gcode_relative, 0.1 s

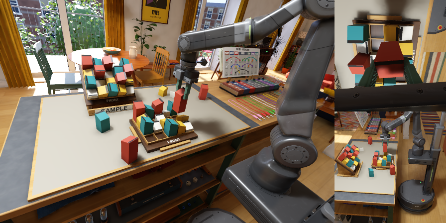R 457 205 213, 0 0 -100, -99 -12 0, 44. Base. Camera -74 625 515, 71 -48 -51, -48 -87 14

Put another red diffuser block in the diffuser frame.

G91 G1 X-0.9 Y3.6 Z-3.1 A-0.1 B0.0 C-1.7 S32.7
